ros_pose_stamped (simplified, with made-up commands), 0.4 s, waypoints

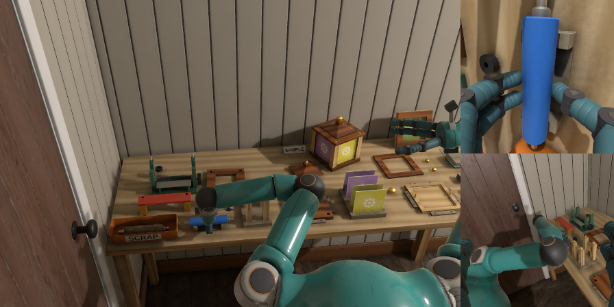R 311 -123 1294, 22 96 -19, 96 -25 -16, 126, tips 0 -75 146, 12 74 147, -12 74 147. L 513 377 836, 50 5 -86, -86 -6 -50, 27, tips 0 22 146, 12 -22 147, -12 -22 147. Base. Camera -557 280 1878, 81 1 -58, -1 -100 -3
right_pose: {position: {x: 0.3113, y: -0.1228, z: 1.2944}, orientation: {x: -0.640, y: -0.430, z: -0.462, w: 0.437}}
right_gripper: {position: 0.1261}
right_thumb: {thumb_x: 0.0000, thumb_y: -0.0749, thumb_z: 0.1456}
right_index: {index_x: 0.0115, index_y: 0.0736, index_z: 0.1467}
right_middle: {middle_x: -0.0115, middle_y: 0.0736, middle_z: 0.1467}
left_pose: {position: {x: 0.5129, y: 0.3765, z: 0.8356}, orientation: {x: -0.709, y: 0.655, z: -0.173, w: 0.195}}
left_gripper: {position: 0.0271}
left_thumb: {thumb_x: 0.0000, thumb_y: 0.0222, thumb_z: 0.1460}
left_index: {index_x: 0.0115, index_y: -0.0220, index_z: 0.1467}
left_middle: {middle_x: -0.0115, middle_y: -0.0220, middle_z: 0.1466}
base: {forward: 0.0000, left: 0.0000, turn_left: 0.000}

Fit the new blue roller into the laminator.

left_pose: {position: {x: 0.5123, y: 0.3765, z: 0.8360}, orientation: {x: -0.712, y: 0.651, z: -0.176, w: 0.194}}
left_gripper: {position: 0.0087}
left_thumb: {thumb_x: 0.0000, thumb_y: -0.0115, thumb_z: 0.1279}
left_index: {index_x: 0.0115, index_y: 0.0042, index_z: 0.1357}
left_middle: {middle_x: -0.0115, middle_y: 0.0042, middle_z: 0.1356}
